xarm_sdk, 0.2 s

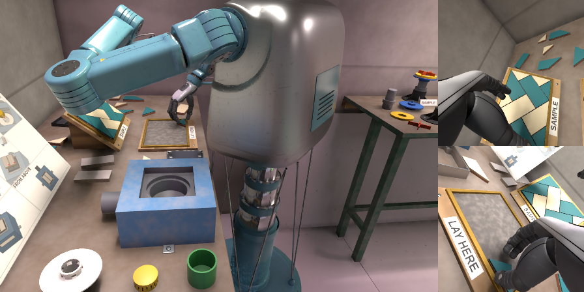R 373 7 46, 0 0 -100, 36 93 0, 32, tips 15 23 124, 24 70 125, 7 70 126. L 441 238 211, 0 0 -100, -100 0 0, 96, tips 15 12 123, 21 -106 124, 4 -106 125. Base. Camera -367 776 490, 52 -72 -47, -79 -61 5
right.set_servo_cartesian([373.5, 7.1, 46.0, 179.8, -0.4, 158.9])
right.set_gripper_position(279)
right.move_thumb(14.8, 23.3, 124.4)
right.move_index(23.7, 69.5, 125.1)
right.move_middle(6.7, 70.1, 125.5)
left.set_servo_cartesian([440.6, 237.8, 211.0, -179.9, -0.1, -90.0])
left.set_gripper_position(850)
left.move_thumb(15.1, 11.9, 123.1)
left.move_index(21.2, -105.6, 124.3)
left.move_middle(4.1, -106.2, 125.3)
base.move(0.0, 0.0, 0.0)

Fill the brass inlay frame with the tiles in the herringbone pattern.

right.set_servo_cartesian([373.6, 7.0, 57.0, 180.0, 0.3, 159.4])
right.move_thumb(14.9, 23.3, 124.4)
right.move_index(23.7, 69.6, 125.1)
right.move_middle(6.7, 70.0, 125.5)
